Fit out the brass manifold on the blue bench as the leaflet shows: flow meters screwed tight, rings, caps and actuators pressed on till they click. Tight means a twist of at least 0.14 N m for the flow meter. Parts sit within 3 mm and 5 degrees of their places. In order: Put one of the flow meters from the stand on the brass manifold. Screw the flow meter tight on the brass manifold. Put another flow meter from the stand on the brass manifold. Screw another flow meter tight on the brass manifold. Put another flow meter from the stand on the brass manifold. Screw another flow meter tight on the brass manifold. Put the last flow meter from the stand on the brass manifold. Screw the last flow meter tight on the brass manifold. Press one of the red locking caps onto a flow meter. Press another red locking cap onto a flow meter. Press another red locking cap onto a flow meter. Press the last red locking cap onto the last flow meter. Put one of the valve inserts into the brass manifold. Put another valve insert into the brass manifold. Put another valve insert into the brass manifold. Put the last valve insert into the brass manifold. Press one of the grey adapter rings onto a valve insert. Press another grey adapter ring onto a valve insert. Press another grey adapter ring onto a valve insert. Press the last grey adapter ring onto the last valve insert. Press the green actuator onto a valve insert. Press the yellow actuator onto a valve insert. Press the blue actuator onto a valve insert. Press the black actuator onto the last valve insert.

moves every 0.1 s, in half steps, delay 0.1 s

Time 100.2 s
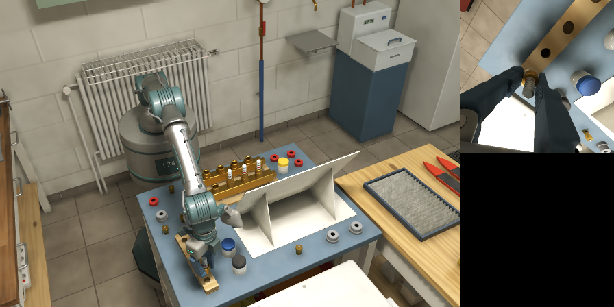C539 R471764445501600499550500586026e439664532

R473464600502412500500
R479466612502406500500
R486470621502404502500
R493472628502404502500
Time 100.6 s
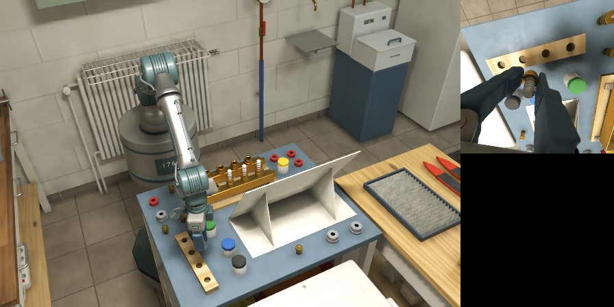C539 R466757467502600499485501599026e435641547

R500472631502404502500
R504470631502404502500
R507472626503404504500
R512476619503404504500
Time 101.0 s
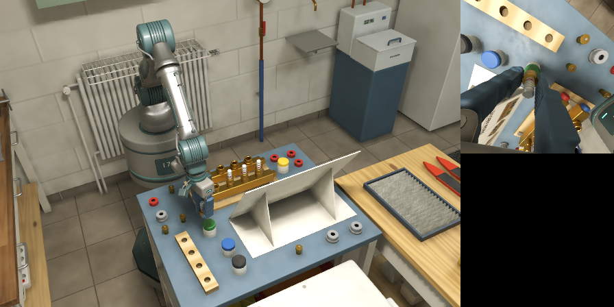C539 R465752495501600499423501564026e434626564

R519484610502404502500
R520490602502408500500
R518500586502420500500
R515510569502434500500
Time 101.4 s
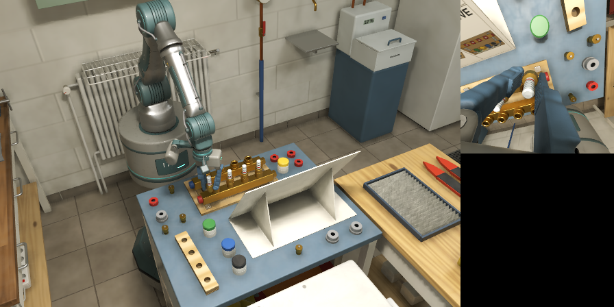C539 R469749518500600499400500500026e433618578

R512522547502454500500
R508524527502474500500
R502516514502488500500
hold
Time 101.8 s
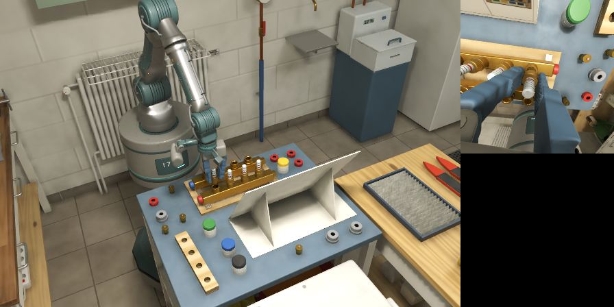C539 R471754526500600500404500470026e435619578

hold
hold
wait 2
R498498498
hold
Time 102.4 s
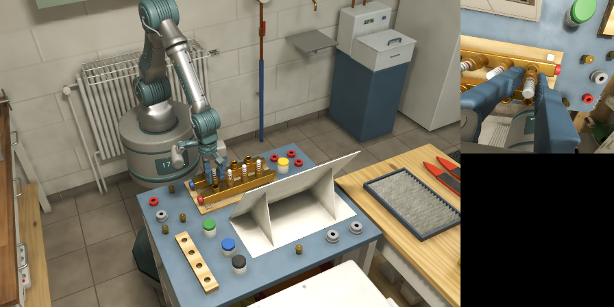C539 R471754527500600500405500470026e435619578

hold
hold
R498512502
R498526502
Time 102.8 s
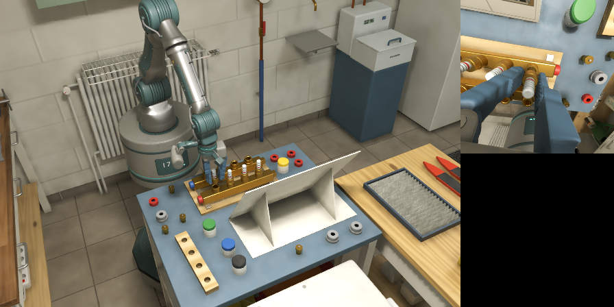C539 R471755526500600500405500470026e436619577

R500530500
R500524502
R498512502
R498502502498508498500
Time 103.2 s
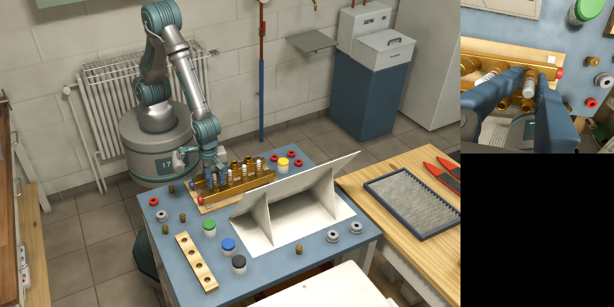C539 R471760526500600500405500470026e438621574

R499502506498548500500
R498502512500592500500
R500502514500614500500
R502502514500618500500
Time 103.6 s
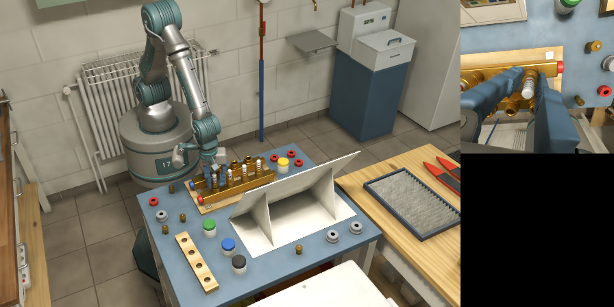C539 R471760528500600500401500515026e438621575

R504502514500616500500
R506502511500616500500
R507502509500618498500
R509502507500618498500
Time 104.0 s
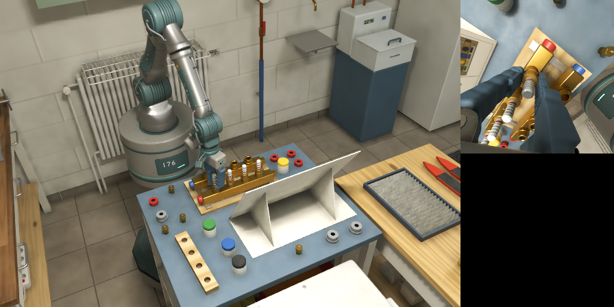C539 R472761530500600500448500586026e439621576

R509500505500618498500
R508500503500616498500
R508500501498616500500
R508500497498618500500
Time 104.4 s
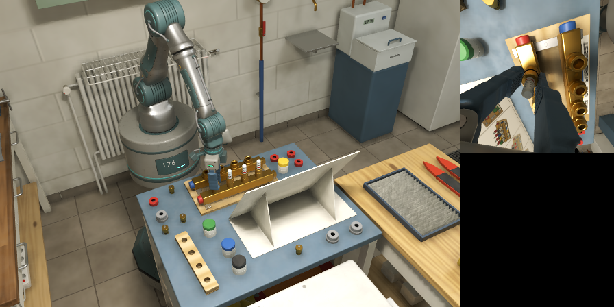C539 R475761530500600500532500595026e440621576

R505500495498618498500
R503500494498618500500
R501500494498618500500
R499500492498618500500
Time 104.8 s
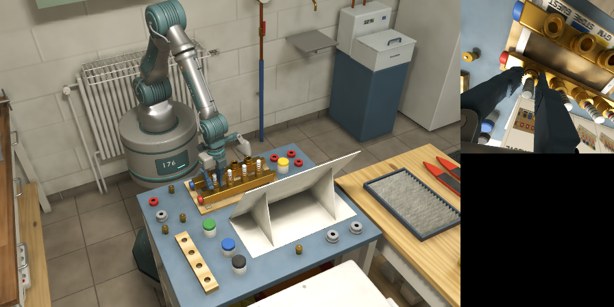C539 R477761528500600501593500536026e441622575

R497500492498618500500
R495500493498618502500
R491500495498618502500
R489500495498618502500
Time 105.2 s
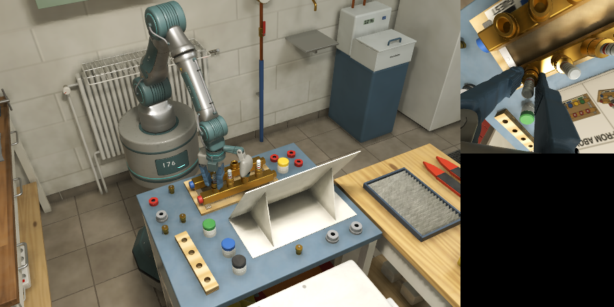C539 R477761525501600500587499452026e440623573

R488500498498618502500
R488500500498618502500
R486498502500618502500
R486498504500618502500
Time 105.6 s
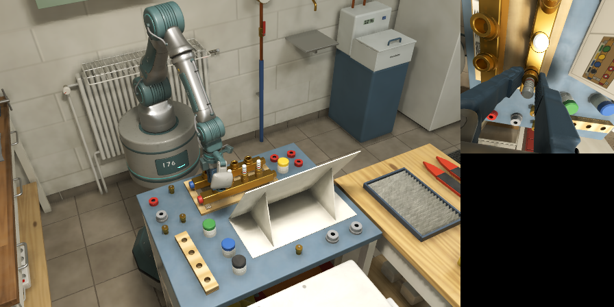C539 R474761524501600500519500402026e439622573

R487498508500618502500
R489498510500610502500
R493498507500568502500
R497498505500524502500
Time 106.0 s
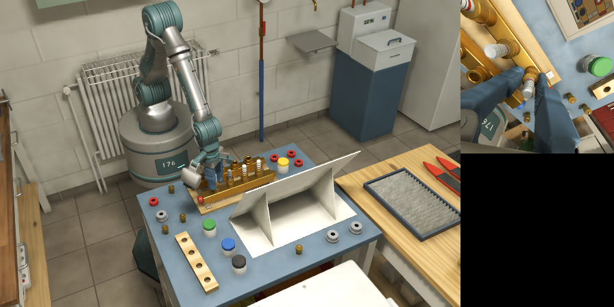C539 R472761524501600499442500419026e438622574

hold
hold
R500498502500500500510
R500498502500500500508
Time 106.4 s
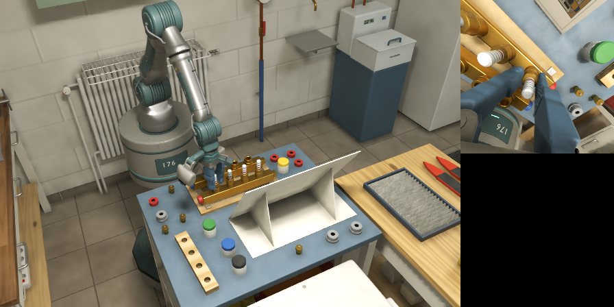C539 R472761524500600500439500421026e438622574

hold
hold
R500498502500492500500
R504498497500452500500
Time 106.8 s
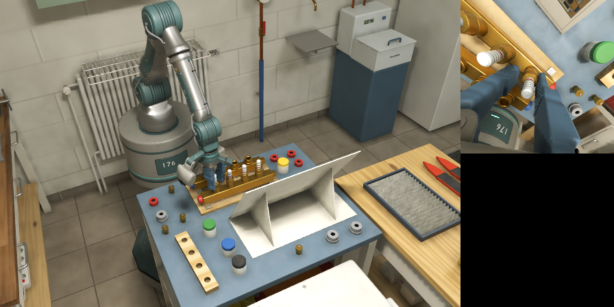C539 R472761524500600500440500420034e438622574

R509496493500408500500
R513496494500386500500
R514496500500382500500
R515498504500382500500
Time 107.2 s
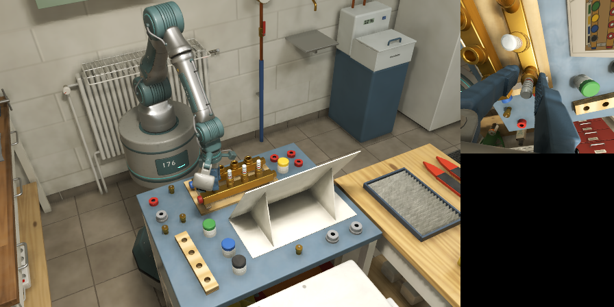C539 R474761523500600500513500401034e440623573

R513498506500382500500
R512498511502382500500
R510498513502382500500
R506498515500382498500
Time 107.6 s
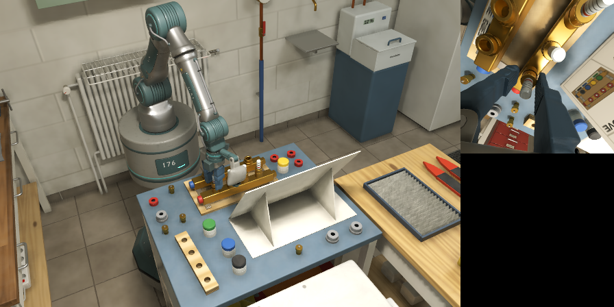C539 R477761525499600500585500448034e441623574

R502498518500382498500
R498496518502382500500
R496496517502382500500
R492498515502382500500
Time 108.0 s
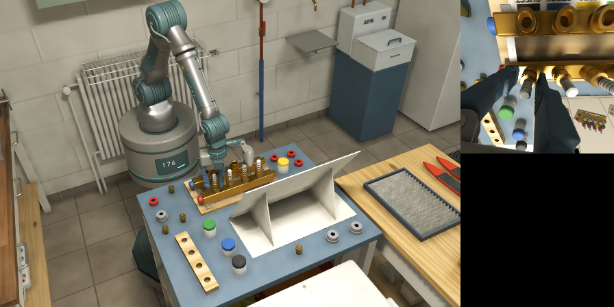C539 R478760528500600500594500534034e441622576

R490498515500384500500
R487498512500384500500
R485498510502382500500
R483498506502382500500
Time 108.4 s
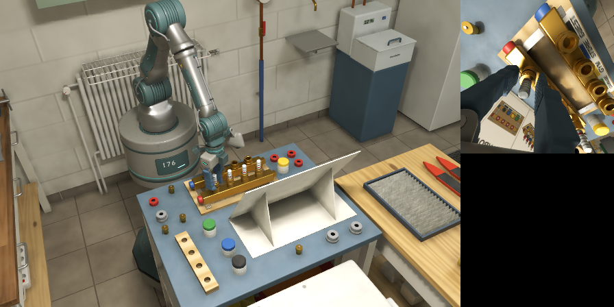C539 R475761531500600500533500594034e440621577

R482498502500382500500
R482498498500382500500
R483498496500390502500
R491498495500432502500
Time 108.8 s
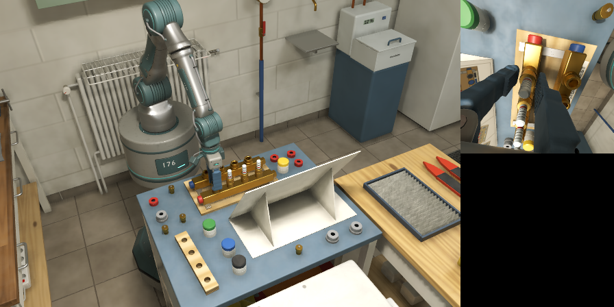C539 R472761530500600500450500586034e438620577

R500498498500476500481
R500498500
hold
hold
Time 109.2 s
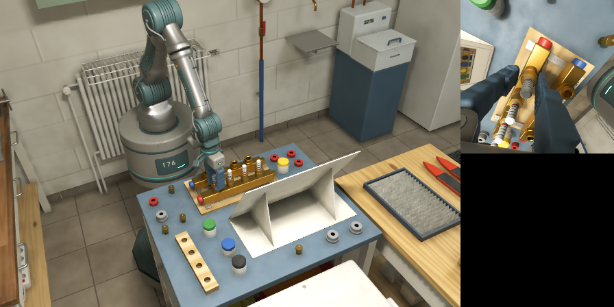C539 R472761530500600500441500581027e438620576

hold
hold
R499496504498508500500
R503498506498550500500
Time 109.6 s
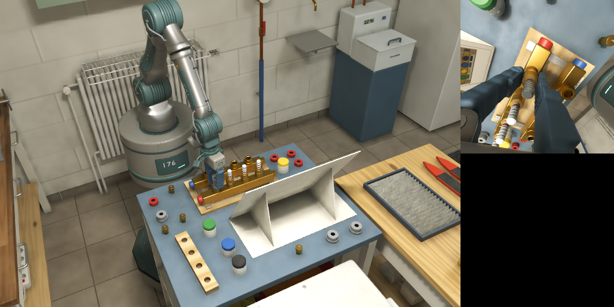C539 R472761530500600500443500582026e438620576

R507498507498594500500
R511498507498614498500
R510498503498618498500
R510498501498620498500
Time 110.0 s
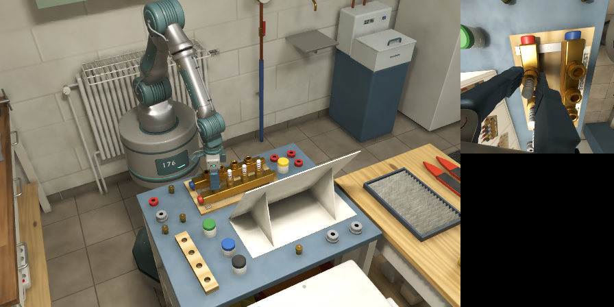C539 R474761530499600500516500599026e440621576

R510498499498620498500
R507498495498620498500
R505498493498620500500
R503498492498620500500
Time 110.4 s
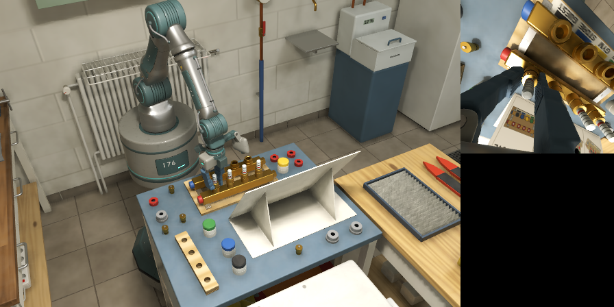C539 R477761528500600501587499550026e441622575

R501498492498620500500
R497498490498620502500
R495498491498620502500
R491498493498620502500
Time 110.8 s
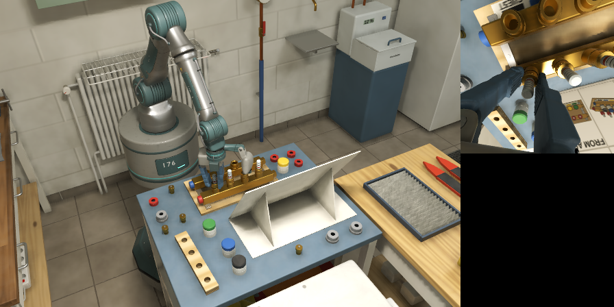C539 R477761526501600501593499464026e441623574

R489498493498620502500
R487498496499618504500
R486498498499618504500
R484498500500620502500
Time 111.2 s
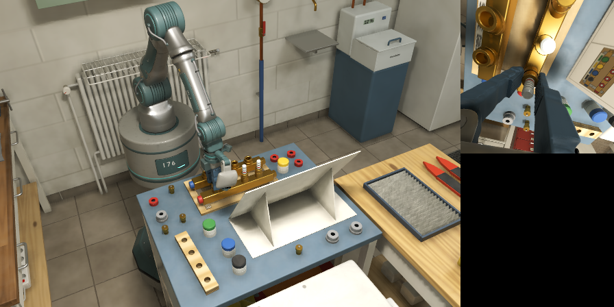C539 R475761524501600500531499405026e440623573

R484498504500620502500
R485498506500620502500
R487498508500612502500
R491496507500570502500
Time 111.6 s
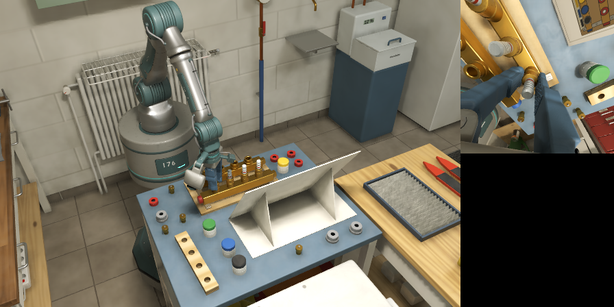C539 R472761524500600499447500415026e439622573

hold
hold
R499496504500500500500
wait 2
R498498502500500500500
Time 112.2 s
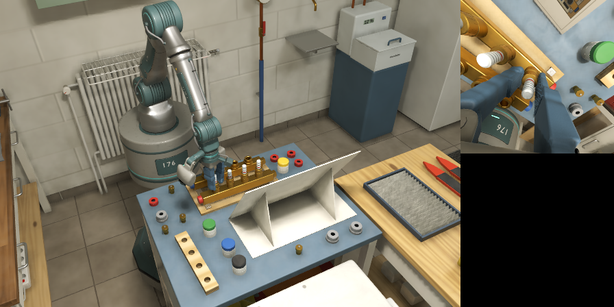C539 R472761524500600499438500422026e438622574

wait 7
R498498502500500500510
R498498502500500500508
hold
hold
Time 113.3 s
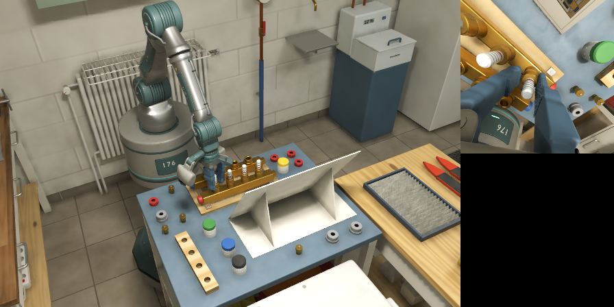C539 R472761524500600499438500422035e438622573

hold
R502498500500468500500
R505496493502420500500
R511496492502390500500
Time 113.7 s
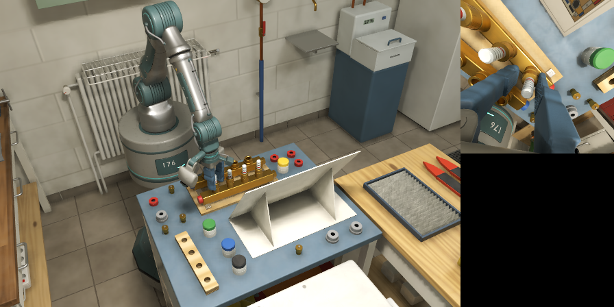C539 R472761524500600500462500408034e439622573

R514498496500384500500
R516498502498382500500
R515498506500382500500
R512498511502382500500
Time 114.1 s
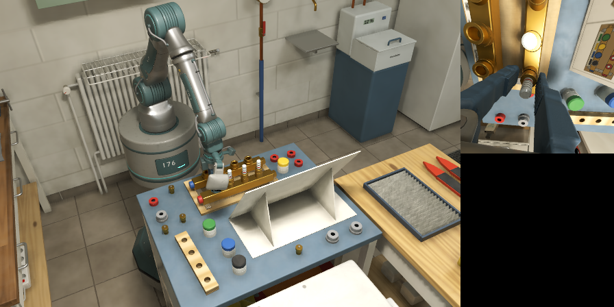C539 R476761524499600500547500412034e441623573

R510498513502382498500
R508498515500382498500
R504496516500382498500
R500496516500382500500
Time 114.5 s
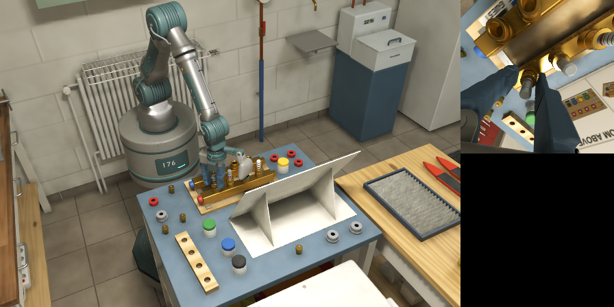C539 R478761526500600500598500481034e441623574

R498498516502384500500
R494498517502384500500
R490498515502382500500
R488498514500382500500
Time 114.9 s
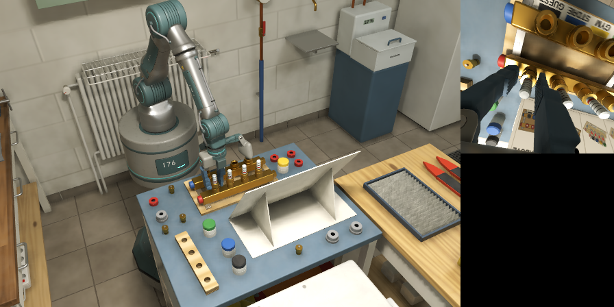C539 R477761530500600500577500564034e441622576

R485498512500382500500
R483498508502382500500
R482496504502382500500
R482496500500382500500
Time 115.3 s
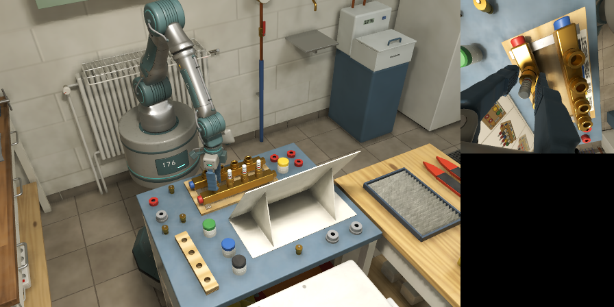C539 R474761531500600500498500600034e439621577

R483498496500384500500
R487498496500414502500
R495498495500460502481
hold
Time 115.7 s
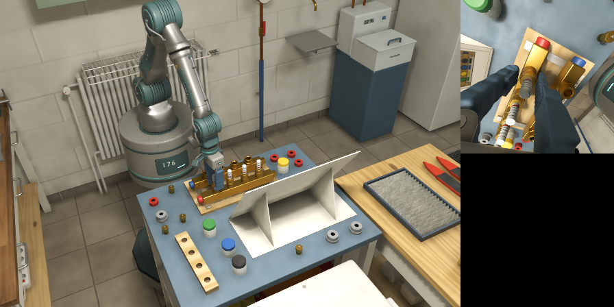C539 R472761530500600500441500580034e438620576

hold
R500498502
hold
hold
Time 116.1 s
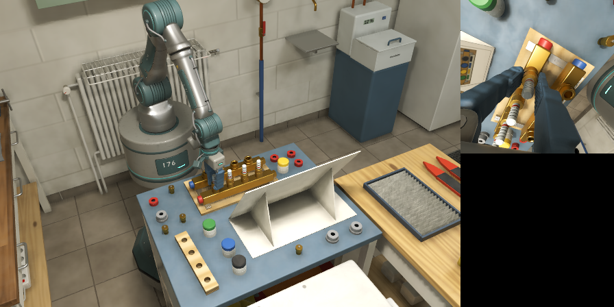C539 R472761529499600500441499581026e438621576

hold
R501498506498532498500
R507498507498578498500
R511498507498608498500
R513498504498618498500
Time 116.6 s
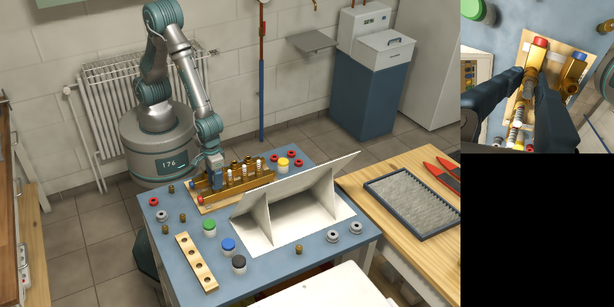C539 R473761530499600500474500597026e439621576

R512498500498620498500
R512498498498620500500
R509498495498618500500
R507498493496618501500
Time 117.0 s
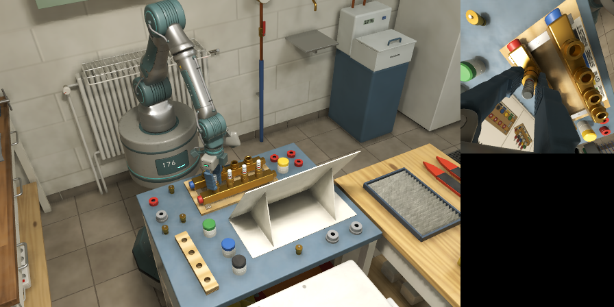C539 R476761530500600501560499580026e441622575

R505498491496618501500
R503498490496618501500
R498498488498618500500
R496498488498618502500
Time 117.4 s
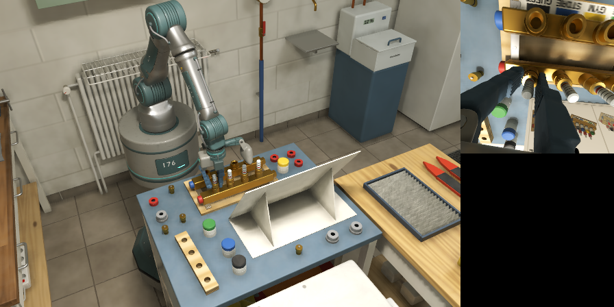C539 R477761527501600501600499504026e441622574

R492498489498618502500
R491498491498618502500
R487498494498616502500
R485498496498616502500
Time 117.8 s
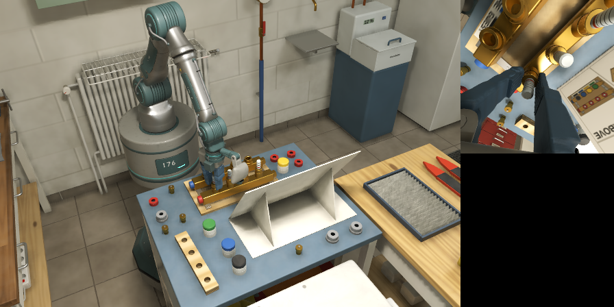C539 R476761525501600500566499425026e440623573

R484498498501618504500
R484498500501618504500
R484498504500618502500
R485498506500618502500
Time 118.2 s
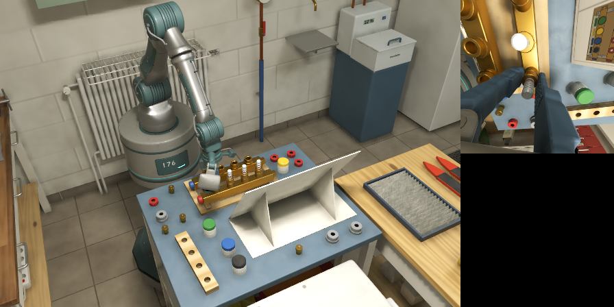C539 R473761524501600500484500401026e439622573

R487498508500586502500
R493498505500538502500
R497498505502508502500
R496498503
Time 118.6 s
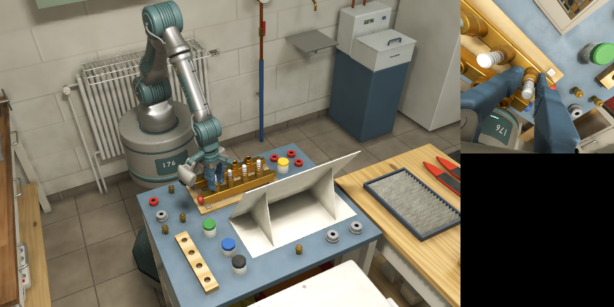C539 R472761524501600499438500422026e438622573

hold
R496498503500498502510
R496498503500498502508
hold
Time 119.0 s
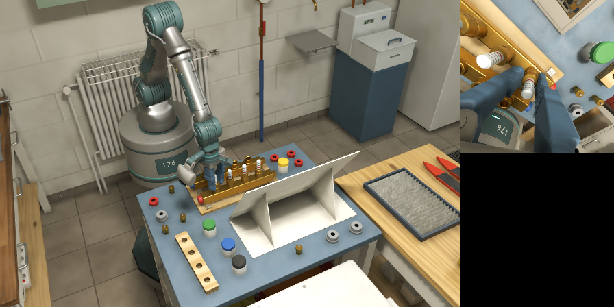C539 R472761524500600500438500422029e439622573

hold
hold
R504498497500468500500
R507498493500422500500
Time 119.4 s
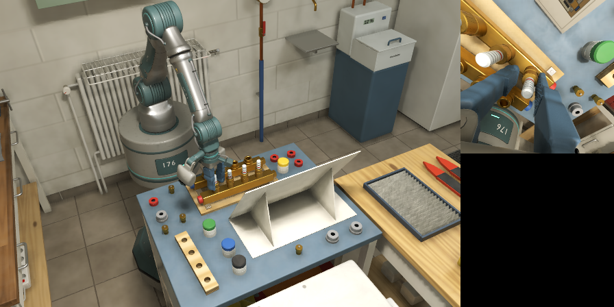C539 R472761524500600500445500416034e439622573

R511498492502392500500
R514498498502382500500
R514498502500382498500
R513498506500382498500
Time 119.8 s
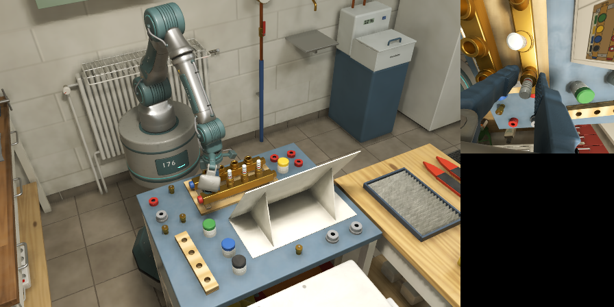C539 R475761523500600500527500404034e440623572

R514496510500382500500
R512496513500382500500
R508498515502382500500
R504498516502382498500
